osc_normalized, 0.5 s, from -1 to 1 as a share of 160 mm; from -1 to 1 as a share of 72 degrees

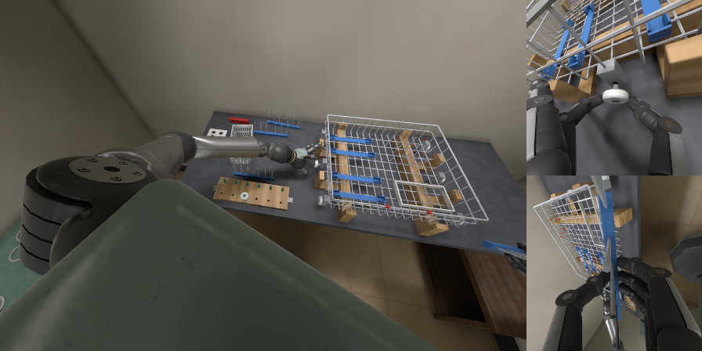R 489 -446 289, 46 46 -76, -78 -20 -60, 9, tips 0 -15 145, 23 12 146, 0 12 147, -23 12 147. L 658 97 51, 59 -57 -57, -80 -32 -50, 33, tips 0 28 145, 23 -94 136, 0 -23 146, -23 -90 139. Base. Camera 112 35 733, 45 29 -85, 54 -84 0

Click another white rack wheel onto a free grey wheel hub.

[0.000, 0.000, 0.000, 0.000, 0.000, 0.000, 1.00, 0.000, 0.000, 0.000, 0.000, 0.000, 0.000, 0.000, 0.000, 0.000, 0.000, 0.000, 0.000, 0.028, -0.059, 0.000, 0.000, 0.000, 0.000, 0.71, 0.000, 0.000, 0.000, 0.000, 0.000, 0.000, 0.000, 0.000, 0.000, 0.000, 0.000, 0.000, 0.000, 0.000, 0.000]
